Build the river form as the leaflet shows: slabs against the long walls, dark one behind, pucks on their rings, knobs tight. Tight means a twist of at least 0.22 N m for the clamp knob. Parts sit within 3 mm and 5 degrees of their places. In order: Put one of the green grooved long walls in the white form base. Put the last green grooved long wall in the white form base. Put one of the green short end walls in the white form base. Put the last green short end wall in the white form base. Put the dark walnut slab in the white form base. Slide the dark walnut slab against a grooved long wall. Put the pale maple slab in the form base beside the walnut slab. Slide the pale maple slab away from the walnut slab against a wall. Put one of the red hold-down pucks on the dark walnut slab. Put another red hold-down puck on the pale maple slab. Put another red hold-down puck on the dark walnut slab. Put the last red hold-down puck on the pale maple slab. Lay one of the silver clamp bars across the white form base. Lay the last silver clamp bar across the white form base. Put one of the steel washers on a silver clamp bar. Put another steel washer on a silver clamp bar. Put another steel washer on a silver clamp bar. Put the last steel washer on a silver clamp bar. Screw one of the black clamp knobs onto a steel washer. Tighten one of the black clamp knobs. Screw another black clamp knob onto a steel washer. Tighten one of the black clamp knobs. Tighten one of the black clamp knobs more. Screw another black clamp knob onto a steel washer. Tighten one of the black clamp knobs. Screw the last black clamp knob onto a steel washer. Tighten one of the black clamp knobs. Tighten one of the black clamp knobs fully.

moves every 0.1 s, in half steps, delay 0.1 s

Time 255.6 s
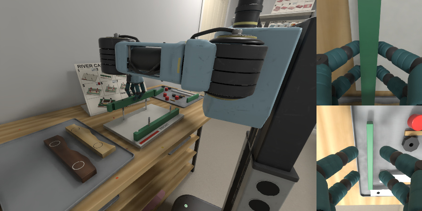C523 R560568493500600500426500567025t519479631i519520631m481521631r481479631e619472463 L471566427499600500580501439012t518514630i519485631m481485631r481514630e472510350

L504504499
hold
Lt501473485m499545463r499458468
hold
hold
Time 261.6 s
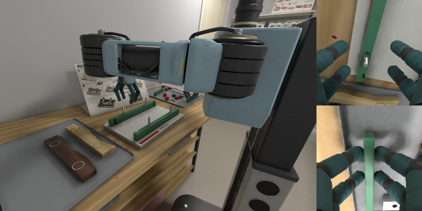C523 R560587493500600500426500567010t519487631i519513631m481513631r481487631e614480473 L459565412499600501595501468050t519533631i519466631m481466631r481534631e465510334

Rt500505498i500491497m500491497r500508497 L412506383498428499500
Rt500517491i500473485m500473485r500526485 L412506383498428499500
R502492499t500527482i500460469m500460469r500539470 L412506383498428499500
R501482498t500529480i500457464m500457464r500542465 L412508381500428500500
R501462498 L412508381500428500500
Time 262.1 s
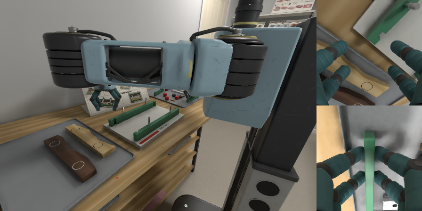C523 R560586493500600500426500567005t519490630i519511631m481511631r481490630e614480473 L441567389500600501599500517051t519533631i519466631m481466631r481534631e462510315

R499446496 L412506381500428500500
R499440498t500528482 L412506381500428500500
R501446498 L412506381498428501500
R501462498 L413506385498430501500
L418506390498434501500
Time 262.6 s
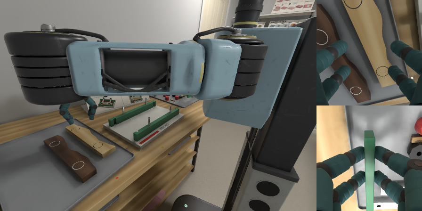C523 R560576493500600500426500567005t519490629i519511631m481511631r481490630e617475468 L423568366500600501579500562051t519533631i519466631m481466631r481534631e464511300

L431504407500444500500
L449504429500458500500
L469502457500474500500
hold
hold
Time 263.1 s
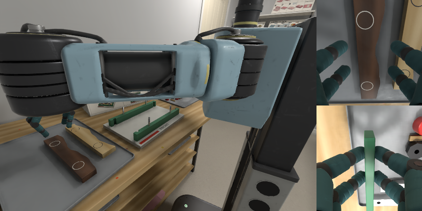C523 R560576493500600500426500567005t519490629i519511631m481511631r481490630e617475468 L413569353500600501558499581051t519533631i519466631m481466631r481534631e465512296

hold
hold
Re507512504
Re524534506
R502498499e537554506
Re541570507
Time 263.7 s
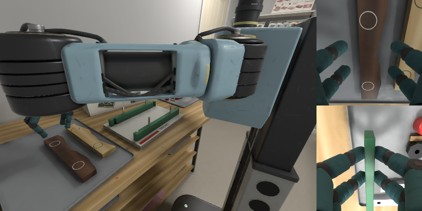C523 R560576493500600500426500567005t519490629i519511631m481511631r481490630e620479468 L413569353500600501558499581051t519533631i519466631m481466631r481534631e465512296

Re541574505
Re536576505
Re532574504
Re526574503
Re521572502
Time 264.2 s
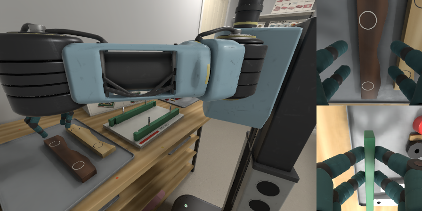C523 R560576493500600500426500567005t519490629i519511631m481511631r481490630e628493468 L413569353500600501558499581051t519533631i519466631m481466631r481534631e465512296

Re518560499
Rt500527483i500458463m500458464
hold
hold
hold
